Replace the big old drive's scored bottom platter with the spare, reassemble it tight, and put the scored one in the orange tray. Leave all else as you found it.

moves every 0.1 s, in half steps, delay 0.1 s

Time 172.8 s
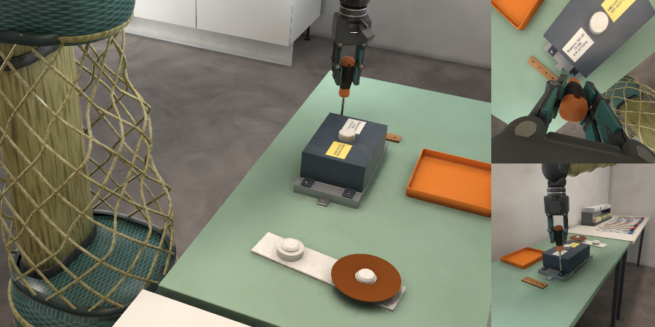C533 R566677619501600500401501483030e485588535

R500504500500398500500e497508497
R498504500500396500500
R498504500500396500500e500500498
R498504501500396500500e500504500
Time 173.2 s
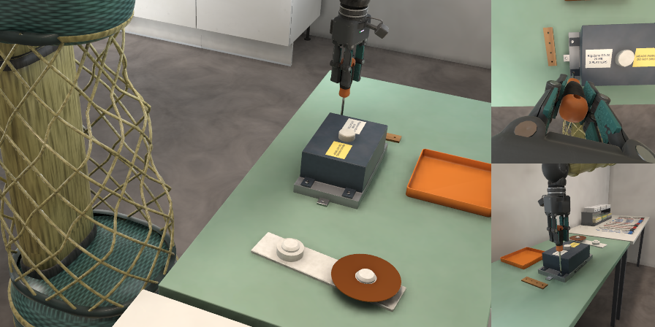C533 R566677619501600501440501420030e485587535

R500504500500396500500e500504500
R500504500500396502500e500504500
R500504500500396500500e500508502
R500504500500400500500
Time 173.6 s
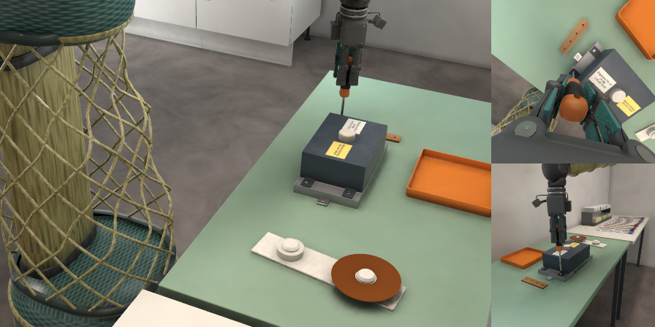C533 R566677619500600500513500401030e485588535

R500504500500434500500e502500500
hold
hold
hold
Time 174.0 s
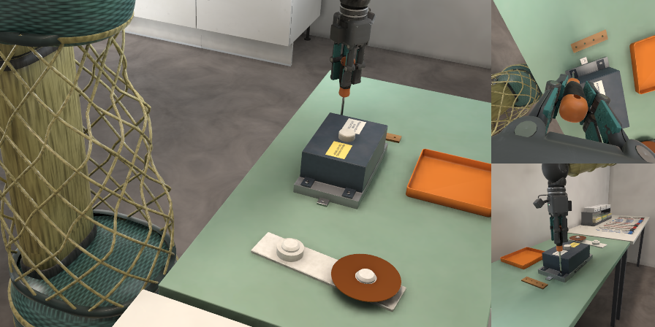C533 R566677619500600500549500413030e485588535

R498498501
R498494501500504500500
R500494502500538502500e502498500
R501498502500574502500e500502500
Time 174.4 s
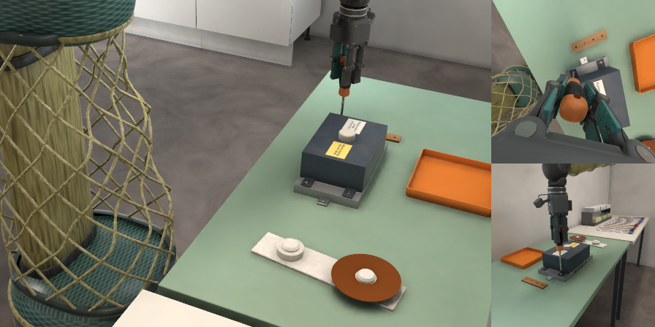C533 R565676619500600500545500411030e485587535

R500500502500592500500e500500500
R500500500500598500500e499500498
R500498500500600500500e500498500
R500500502500600500500e500500500
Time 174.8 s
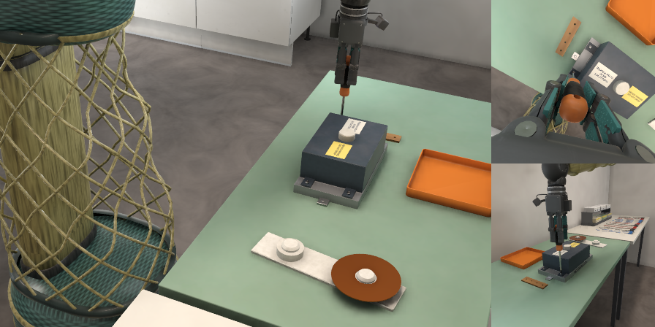C533 R566676619500600501477500403030e485587535

R501500502500600500500e500498500
R501500502500600500500e500498500
R500498500500600500500e500498500
R500498500500600500500e500500500
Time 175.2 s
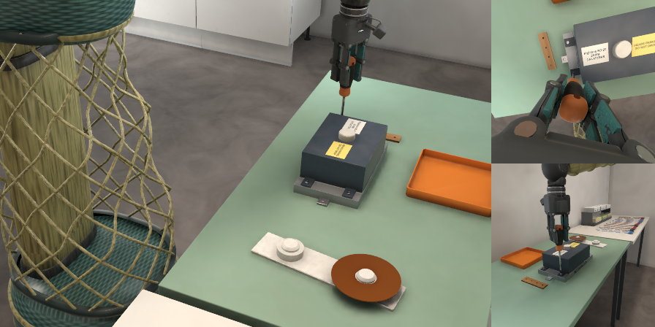C533 R566676619500600500416501445030e485587535

R500498500500600500500
R500500502500600500500e502500500
R502498500500600500500
R502500500500602500500e500502500
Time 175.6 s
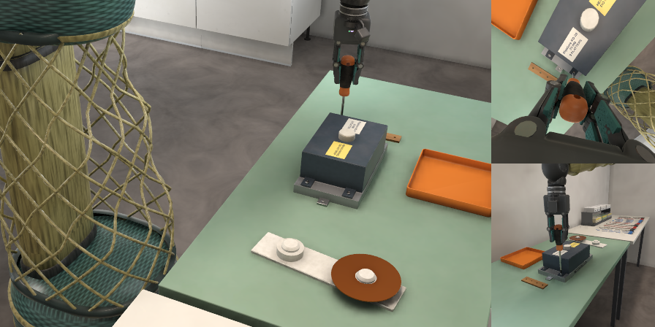C533 R566676619501600500402501518030e485587535

R500498500500600500500
R498500500500600500500e500504498
R500498498500600500500
R500500500502600500500e500498500
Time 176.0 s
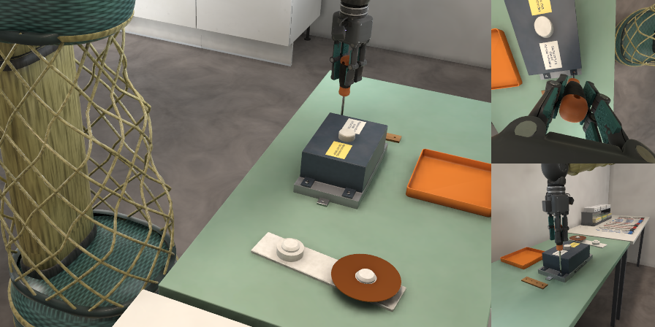C533 R566676619501600499442501581030e485586536

R500498500500600500500e500500500
R500500500500600502500e500504500
R500500500500602500500
R500500500500600500500e500498500
